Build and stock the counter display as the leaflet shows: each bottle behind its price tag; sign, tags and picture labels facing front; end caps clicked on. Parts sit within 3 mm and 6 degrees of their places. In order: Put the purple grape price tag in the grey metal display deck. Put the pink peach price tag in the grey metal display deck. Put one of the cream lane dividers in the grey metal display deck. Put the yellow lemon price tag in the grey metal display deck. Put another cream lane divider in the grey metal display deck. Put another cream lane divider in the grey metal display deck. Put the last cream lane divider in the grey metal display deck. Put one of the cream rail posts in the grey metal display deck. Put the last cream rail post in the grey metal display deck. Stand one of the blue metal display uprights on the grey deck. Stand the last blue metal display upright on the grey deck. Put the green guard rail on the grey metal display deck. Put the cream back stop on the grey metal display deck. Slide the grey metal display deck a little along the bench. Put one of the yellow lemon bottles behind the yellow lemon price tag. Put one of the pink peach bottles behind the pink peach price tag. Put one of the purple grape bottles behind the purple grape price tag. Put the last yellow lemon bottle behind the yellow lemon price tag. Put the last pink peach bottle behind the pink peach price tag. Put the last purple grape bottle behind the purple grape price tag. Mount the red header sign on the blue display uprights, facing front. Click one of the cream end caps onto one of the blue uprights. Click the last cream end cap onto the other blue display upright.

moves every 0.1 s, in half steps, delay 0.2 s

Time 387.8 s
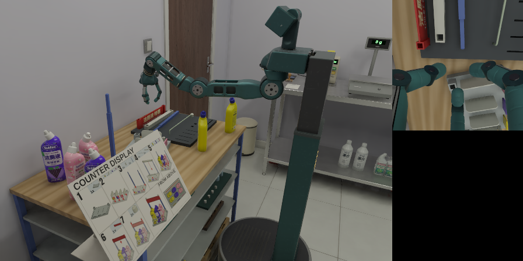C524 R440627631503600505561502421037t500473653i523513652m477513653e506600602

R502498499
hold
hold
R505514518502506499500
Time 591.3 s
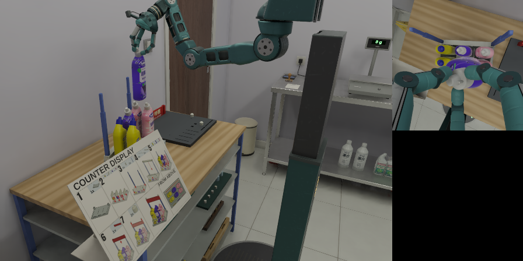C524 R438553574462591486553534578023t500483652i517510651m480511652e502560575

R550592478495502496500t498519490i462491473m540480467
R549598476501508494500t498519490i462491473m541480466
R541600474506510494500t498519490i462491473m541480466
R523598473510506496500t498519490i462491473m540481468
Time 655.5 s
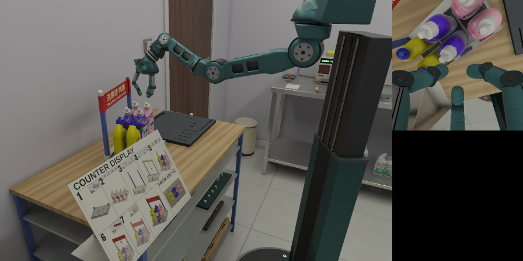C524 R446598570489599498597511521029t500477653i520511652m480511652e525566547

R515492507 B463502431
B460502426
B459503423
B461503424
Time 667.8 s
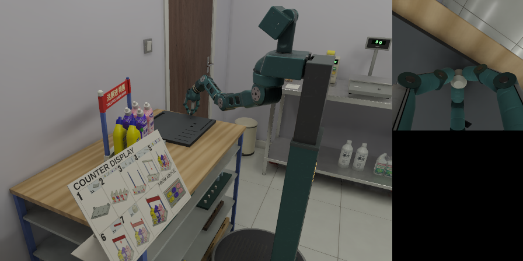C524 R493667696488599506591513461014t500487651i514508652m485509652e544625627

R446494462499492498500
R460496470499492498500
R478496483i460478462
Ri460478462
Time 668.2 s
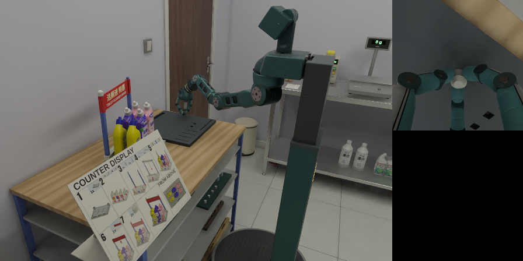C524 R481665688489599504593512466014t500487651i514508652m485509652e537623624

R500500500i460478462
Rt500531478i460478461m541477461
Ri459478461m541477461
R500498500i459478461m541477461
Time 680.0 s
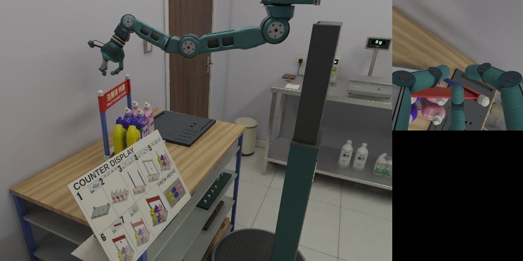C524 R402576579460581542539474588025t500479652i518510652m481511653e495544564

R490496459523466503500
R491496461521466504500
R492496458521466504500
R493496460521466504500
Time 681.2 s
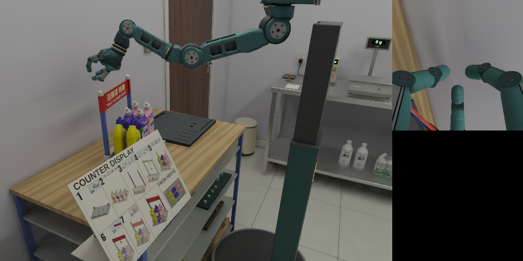C524 R396573553425559530479435574025t500479652i518510652m481511653e497552552

R502500460519466505500
R503500461519466505500
R503500461519466505500
R505502460519464505500
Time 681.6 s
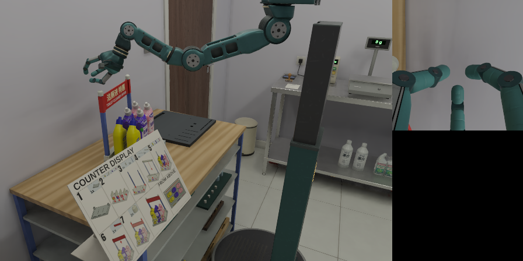C524 R396573543416552516464424554025t500479652i518510652m481511653e498555550

R507504461519464505500
R507504461519464505500
R510504462518466508500
R510504462518466508500
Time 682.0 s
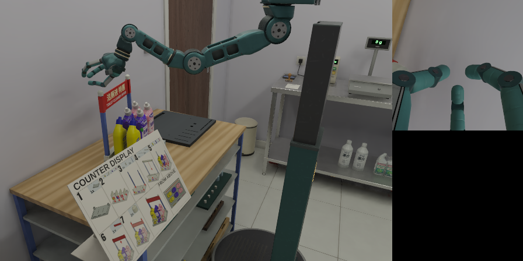C524 R396573536412548503456418536025t500479652i518510652m481511653e499557547

R513508462518466508500
R513506462518464508500
R516510463517464509500
R518510464517464509500
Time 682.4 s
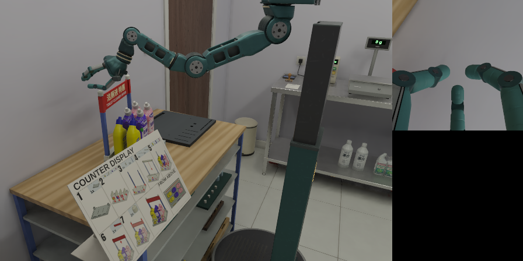C524 R399574526411544485454412510025t500479652i518510652m481511653e501560546

R518512464517466509500
R518512464519466509500
R520512463519466509500
R521510465519466509500
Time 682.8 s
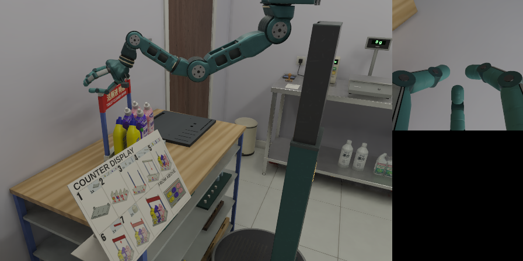C524 R402577518415542468460409488025t500479652i518510652m481511653e503564544

R523512464517466509500
R523514464517466509500
R525514464519464509500
R525514464519464509500
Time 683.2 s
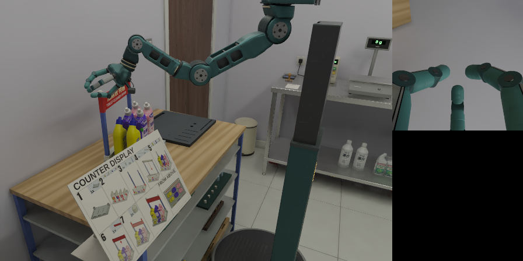C524 R407579510422542454471410467025t500479652i518510652m481511653e505568543

R525514464519466509500
R525514464518466508500
R527516463518466508500
R528516465519466509500
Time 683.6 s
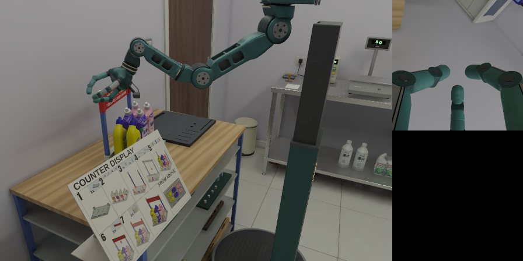C524 R412582502432544441488415449025t500479652i518510652m481511653e507570541

R530516464519466509500
R530514464519466509500
R528514465518466508500
R528516465518466508500
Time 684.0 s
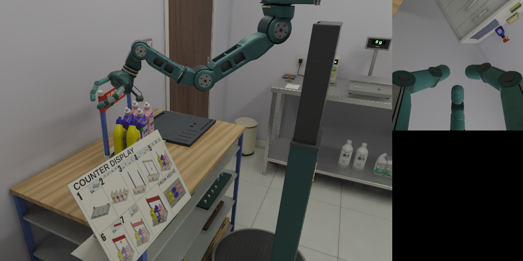C524 R419586494445549432507422438025t500479652i518510652m481511653e509572538

R530516464519466509500
R531518466519466509500
R531516466519466509500
R531516466518466508500
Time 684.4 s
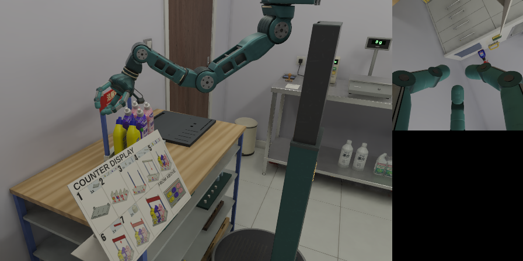C524 R425589487459556428528432432025t500479652i518510652m481511653e510572535

R531518466518466508500
R531518466519466509500
R531518466519466509500
R531518466519466509500
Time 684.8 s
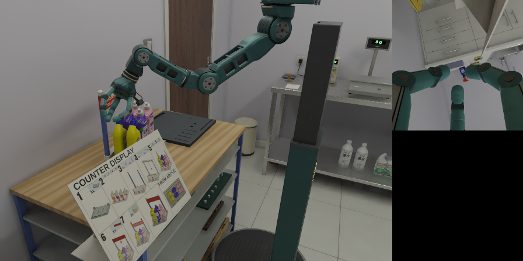C524 R432593480474564428548444433025t500479652i518510652m481511653e511573532

R528516465519466509500
R527516468518468508500
R517510481512480505500
hold
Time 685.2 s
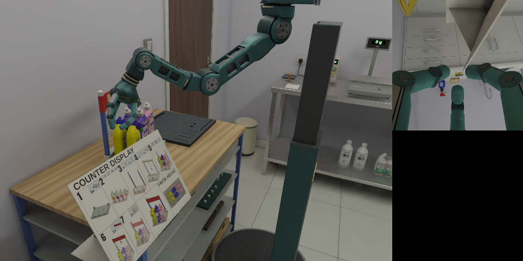C524 R438597473487573433567457440025t500479652i518510652m481511653e513572527

hold
hold
hold
R513508486506486503500
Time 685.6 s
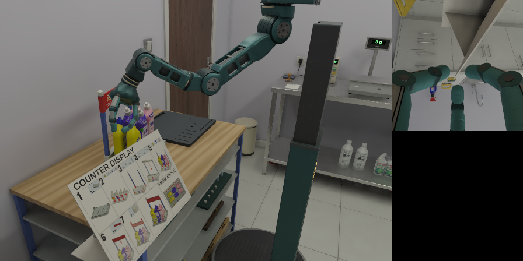C524 R440598471490575435571460442025t500479652i518510652m481511653e514572525

R525518471516474507500
R529524462518468508500
R524526463517470509500
R518530467510480506500
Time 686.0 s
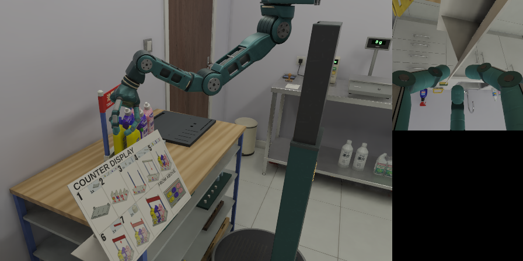C524 R443600468495579439579466449025t500479652i518510652m481511653e514572524

R511532475506490503500
R504520486503496501500
hold
R500500500
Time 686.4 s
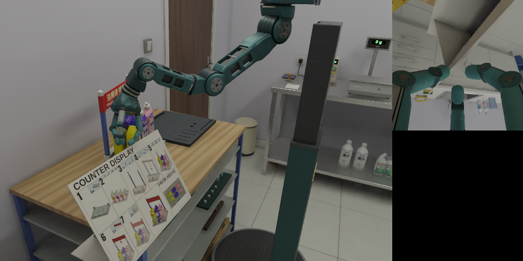C524 R446607461500583445586472457025t500479652i518510652m481511653e516571519

hold
R501502497
R502518487
R502534476
R502540471
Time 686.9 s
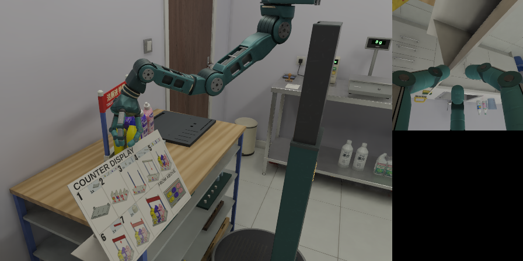C524 R446607461500583445586472457025t500479652i518510652m481511653e516570519

R500534477
R499520487
hold
hold
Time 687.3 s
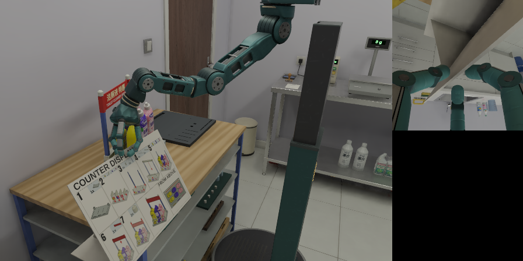C524 R446614456500583445586472457025t500479652i518510652m481511653e516569516

Rt500502501i499499501m503498500
Rt500504501i497498501m505497500
Rt500505500i496498500
Rt500506500i495497500m505497500
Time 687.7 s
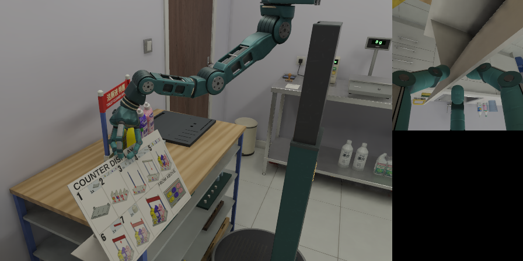C524 R446615456500583445586472457025t500479652i518510652m482511653e516569516

Rt500506500i495497500m505497500
Rt500505500i495497500m505497500
Rt500506500i495497500m505497500
Rt500501499i495497499m505497499
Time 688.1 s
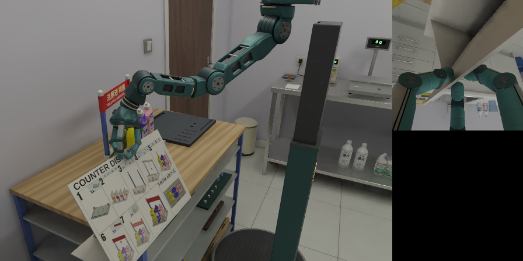C524 R446615455500583445586472457012t500486653i513508653m488507653e516569516

Ri494497499m505497499
Ri493496499m505497500
Rm501500500
Rt500510496i490494494m509495494
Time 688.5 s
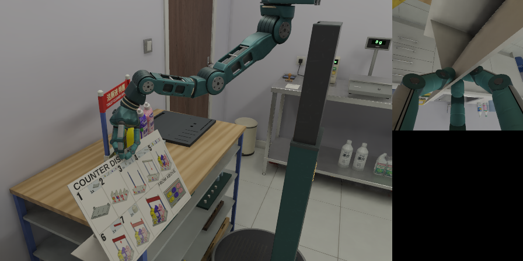C524 R446615456500583445586472457005t500487653i510506654m493504653e516569516

Rt500518490i481489485m519489485
Rt500523486i474485477m525485478
Ri474485478m524486480
Rt500523487
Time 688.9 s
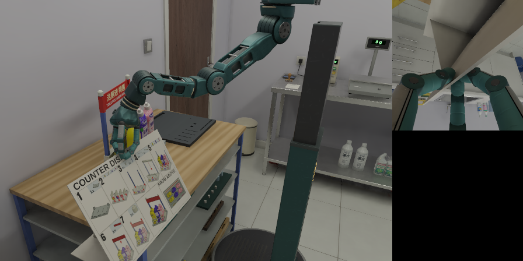C524 R446615455500583445586472457001t500488653i507504653m496503651e516569516

hold
hold
Ri475486480
hold
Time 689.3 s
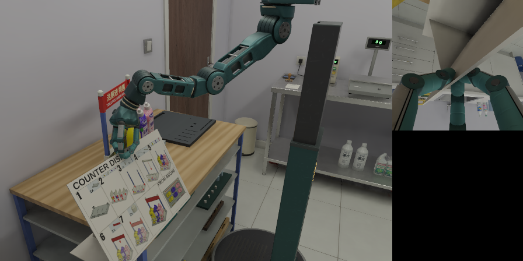C524 R446615456500583444586471457000t500488653i507504652m496502651e516568516

hold
hold
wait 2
R503500498
R514494492
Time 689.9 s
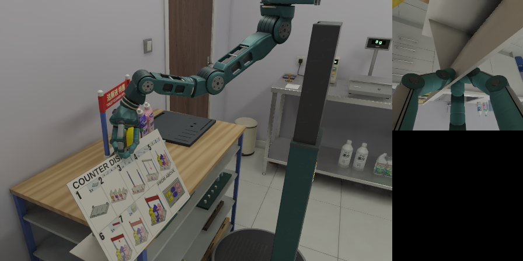C524 R446615456500583444586472457000t500488653i507504652m496502651e516568516

R526486485
R537480481t500522487
R542476478
R539474484
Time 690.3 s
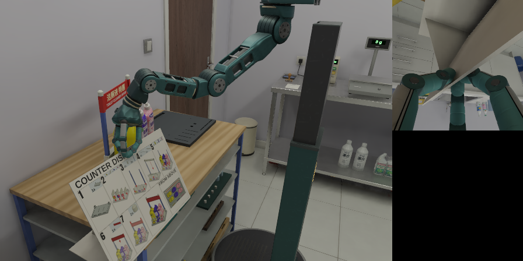C524 R448613455500583445586472457000t500488652i507504652m496502651e518570516

R532470495
R524472525500496500500
R521476552498494501500
R522488577500492500500
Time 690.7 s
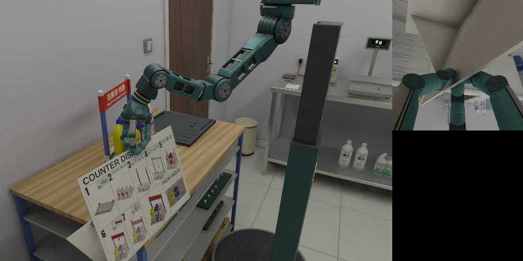C524 R457608452500583445586472457000t500489652i506504652m496502651e522574514

R525494587500490500500
R527496591499488498500
R526498589499488498500
R526498589500490500500
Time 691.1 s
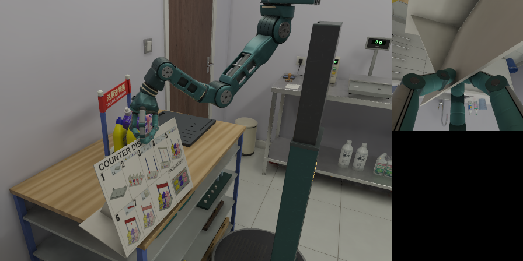C524 R462606467502583445589473463000t500489652i506504652m496502651e525583522

R526498589500490500500
R526498589500490500500
R526498589499490498500
R528500588501490497500
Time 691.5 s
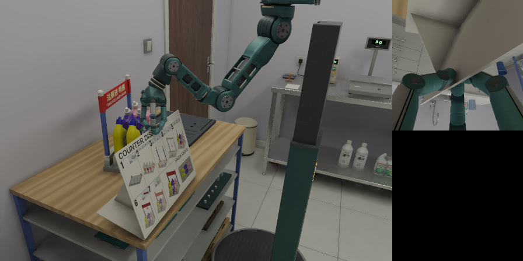C524 R468606485506583445591473469000t500489652i506504652m496502651e529591533

R528498588502490499500
R528498588500490500500
R528498588500490500500
R527500586500490500500
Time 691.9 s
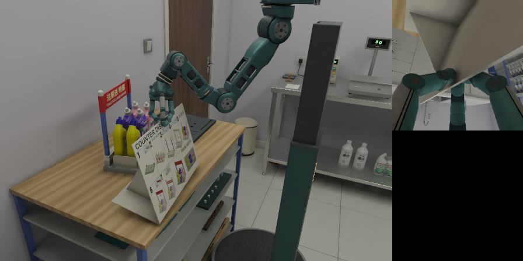C524 R473606501510583445593472474000t500489652i506504652m496502651e532596543

R524502581502490499500
R520508567501492497500
R516514551499494498500
R510516533500496500500
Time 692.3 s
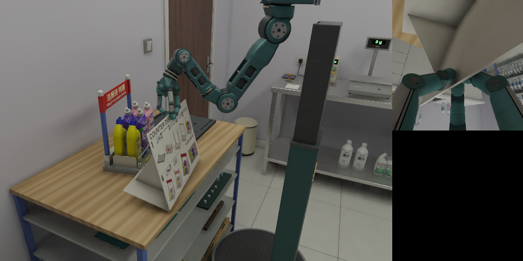C524 R479606521514583446594473481000t500489652i506504652m496502651e535599552

R503516521
R485516511500498500500
R472516507
R462520506
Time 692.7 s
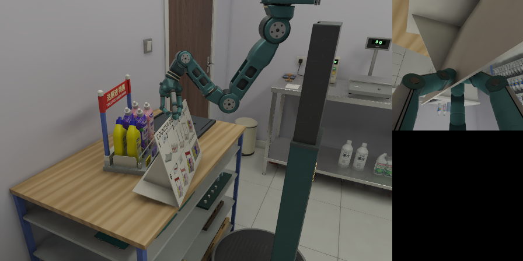C524 R481609527515583446595473484000t500489652i506504652m496502651e538601556

R460522507
R464522505t500521488
R470520504
R484514500
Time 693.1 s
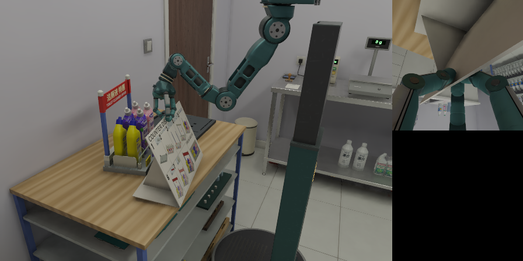C524 R473612529516583446595472485000t500489652i506504652m496502651e535599557

hold
hold
hold
R500498500500500500500
Rt500522487
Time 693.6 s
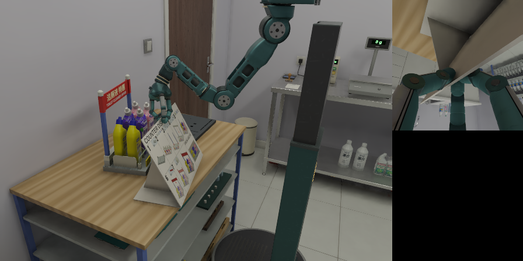C524 R470614529516583446595472484000t500488653i507504652m496502651e533598557

hold
hold
R500498500500500500500
hold
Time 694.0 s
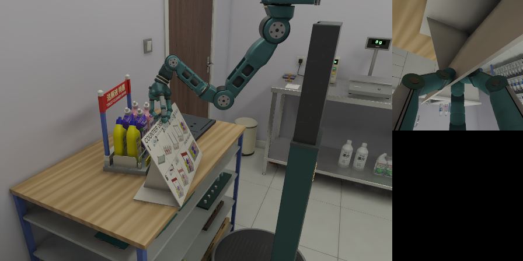C524 R470614529516583446595471484000t500488653i506504652m496502651e532597557

Rm523487481
Ri476486480m522487481
Ri477487480
R502504499t500511494i489493491m511494491
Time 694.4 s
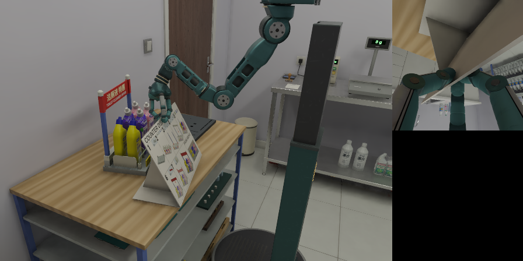C524 R470614529517582446594471484000t500488653i506504652m496502651e532597557

R503508498501500502500t500499500i502501500m498501500
R502508496i503502501m497502500
Rt500498500i504502501m496502501
R502502499501500502500i504502500m496502500
Rt500498499
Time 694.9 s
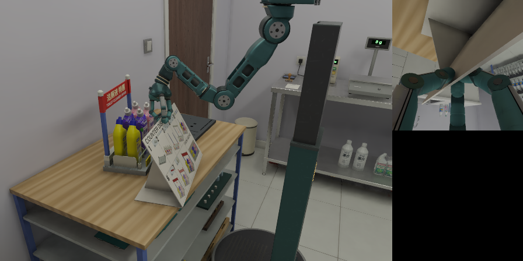C524 R470615529516583446595471484003t500486653i509505652m494503651e533598557

Rt500492499i508505500m491505501
R500498500t500490499i508505500m490506501
hold
Rt500499500m495503501
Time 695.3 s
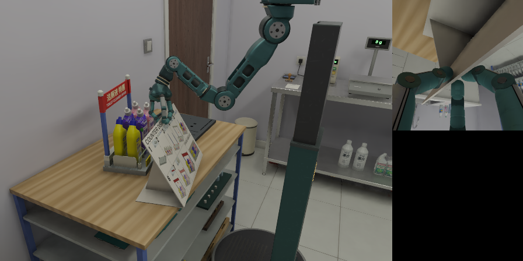C524 R470615529516583447595472484012t500483653i513507652m490506651e533598557

hold
Rt500503501
Rt500502500
Ri499500500
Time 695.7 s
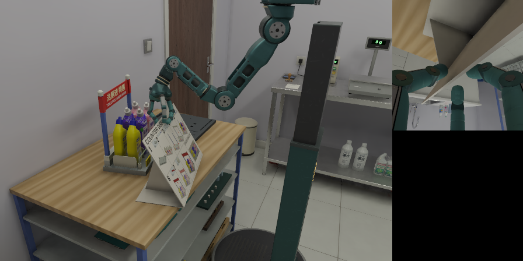C524 R470615529516583447595472484028t500477652i519511652m481511652e533598557

R499492505
R496478514
R491460524t500493500i505503500m495503500
R490444531501500502500t500488500i510506500m490506500
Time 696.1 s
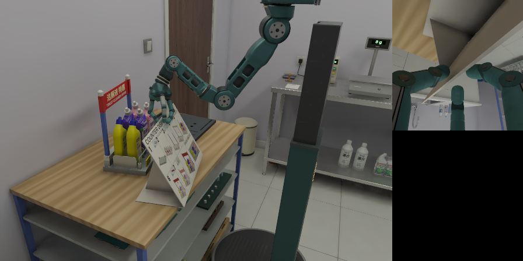C524 R470614530516583447595472484026t500479652i519511652m481511652e533598557

R487430529502500508500
R484416516501498518500
R480410505503498526500
R479410500504498527500
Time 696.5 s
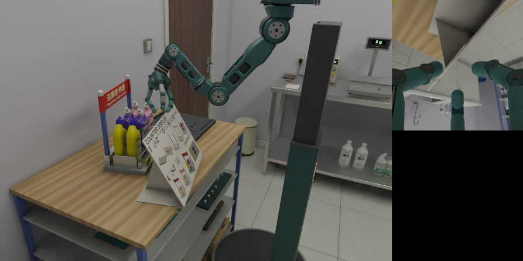C524 R467602535512584447596476484047t500468652i527516652m473516652e527594559

R483420498503498526500
R486434499502498520500
R490456499501498513500
hold
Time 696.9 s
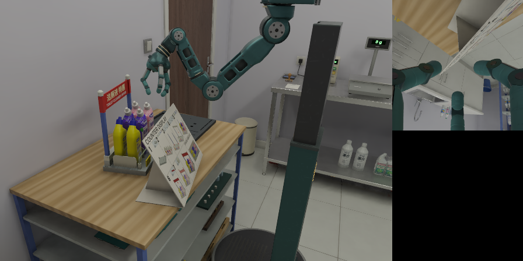C524 R463584535497586450599495485050t500467652i529517652m471517652e521588560

hold
hold
R500500500
hold
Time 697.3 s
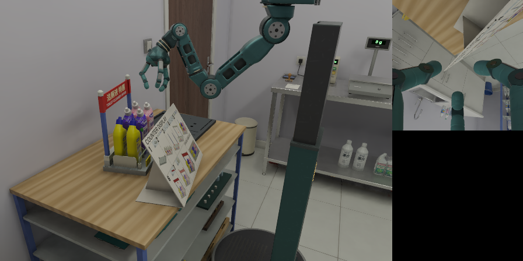C524 R462580535494586450599499486050t500467652i529517652m471517652e518586560

hold
hold
hold
hold
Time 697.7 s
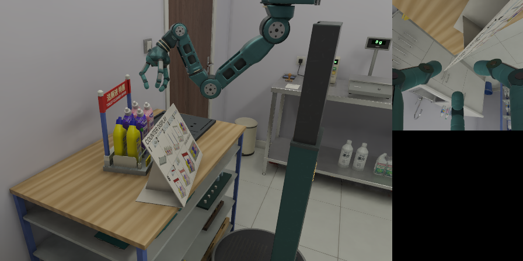C524 R462580535494586450599499486050t500467652i529517652m471517652e518586560

hold
hold
hold
hold
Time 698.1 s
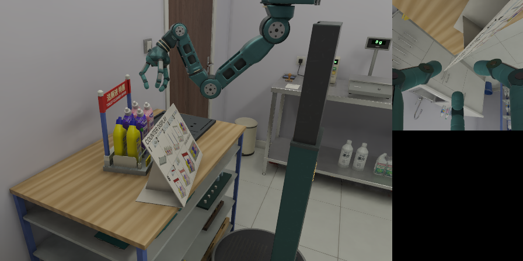C524 R462580535494586450599499486050t500467652i529517652m471517652e518586560

done
